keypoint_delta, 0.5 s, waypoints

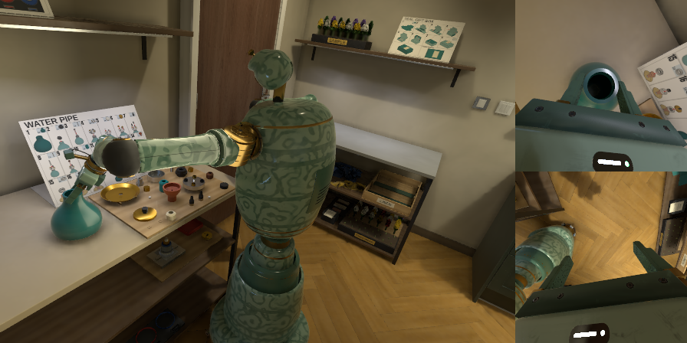R 326 541 1560, 0 100 0, 54 0 84, 110. L -539 576 834, -58 80 -16, -28 -1 96, 56. Base. Camera 716, 6 44 89, 99 -13 0

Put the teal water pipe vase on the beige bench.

R501500500500501500500501500 L502507501501499490496499510 B500500500
